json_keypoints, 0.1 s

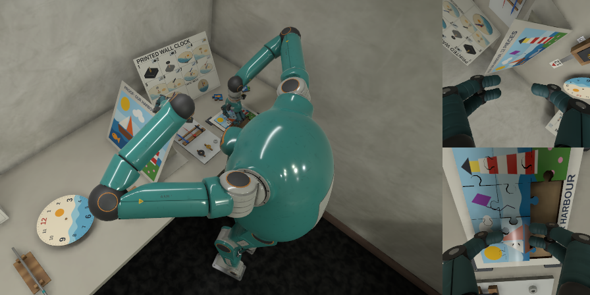R 295 -325 15, -3 -2 -100, -97 23 2, 37, tips 0 -28 130, 12 26 130, -12 26 131. L 405 102 350, 61 -22 -76, -26 85 -46, 45, tips 0 31 130, 12 -31 131, -12 -31 131. Base. Camera -60 604 1077, 24 -56 -80, -88 -47 7
{"right": {"points": [297.8, -321.8, 134.6, 322.6, -331.1, 14.1, 266.9, -318.0, 15.3], "thumb": [0.0, -28.0, 129.6], "index": [11.5, 26.4, 130.4], "middle": [-11.5, 26.3, 130.7]}, "left": {"points": [331.1, 128.5, 441.3, 396.1, 129.1, 335.3, 413.1, 74.1, 365.3], "thumb": [0.0, 31.5, 129.9], "index": [11.5, -30.7, 131.1], "middle": [-11.5, -30.6, 131.1]}, "base": [0.0, 0.0, 0.000]}

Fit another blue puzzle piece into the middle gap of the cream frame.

{"right": {"points": [298.7, -321.7, 134.0, 316.4, -329.2, 13.6, 275.0, -319.5, 14.5], "thumb": [0.0, -25.5, 129.1], "index": [11.5, 23.9, 129.9], "middle": [-11.5, 23.8, 130.2]}, "left": {"points": [331.1, 128.6, 441.3, 396.0, 129.3, 335.2, 413.1, 74.0, 365.4], "thumb": [0.0, 31.6, 129.9], "index": [11.5, -30.9, 131.0], "middle": [-11.5, -30.8, 131.0]}}
